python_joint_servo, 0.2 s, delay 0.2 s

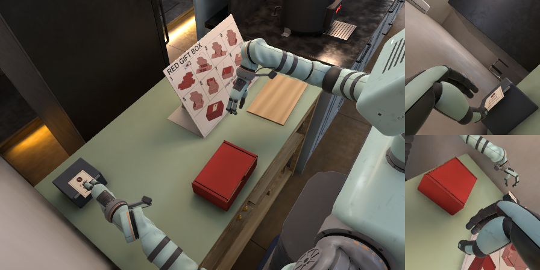R joints 46 45 -18 95 118 -107 -11, 505 -191 127, 0 0 -100, 11 99 0, 21, tips 13 23 104, 18 56 105, 3 57 105. L joints 31 20 5 85 19 -28 13, 685 313 111, 72 0 -69, -69 0 -72, 28, tips 13 -19 104, 17 -60 105, 3 -60 105. Torso joints 222. Base. Camera 148 406 853, 42 -47 -78, -80 -60 -7
right.servo_j([0.808, 0.777, -0.322, 1.659, 2.064, -1.876, -0.194])
right.gripper.move(0.021)
right.move_thumb(0.013, 0.023, 0.104)
right.move_index(0.018, 0.056, 0.105)
right.move_middle(0.003, 0.057, 0.105)
left.servo_j([0.535, 0.350, 0.087, 1.487, 0.336, -0.494, 0.233])
left.gripper.move(0.028)
left.move_thumb(0.013, -0.019, 0.104)
left.move_index(0.017, -0.060, 0.105)
left.move_middle(0.003, -0.060, 0.105)
torso.move(0.222)
base.move(0.000, 0.000, 0.000)

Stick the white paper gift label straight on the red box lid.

right.move_thumb(0.013, 0.022, 0.104)
right.move_middle(0.004, 0.057, 0.105)
left.servo_j([0.609, 0.352, 0.054, 1.271, 0.294, -0.316, 0.184])
left.move_middle(0.003, -0.059, 0.105)
